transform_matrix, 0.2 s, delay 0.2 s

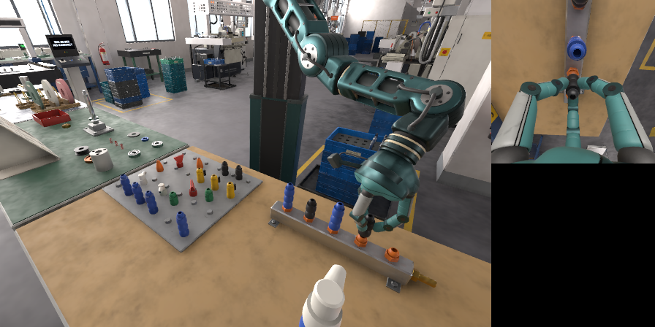R 413 388 97, 0 0 -100, -81 59 0, 15, tips 0 -16 152, 14 8 152, -14 8 152. Base. Camera 815 308 438, -76 -38 -52, -45 89 -1
matrix: -0.587 -0.810 0.001 0.413 -0.810 0.587 0.003 0.388 -0.003 0.001 -1.000 0.097; gripper: 0.015; thumb: 0.000 -0.016 0.152; index: 0.014 0.008 0.152; middle: -0.014 0.008 0.152
base: 0.000 0.000 0.000

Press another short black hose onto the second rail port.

matrix: -0.587 -0.810 0.001 0.413 -0.810 0.587 0.004 0.388 -0.004 0.001 -1.000 0.080; thumb: 0.000 0.009 0.137; index: -0.017 -0.010 0.128; middle: 0.017 -0.010 0.128
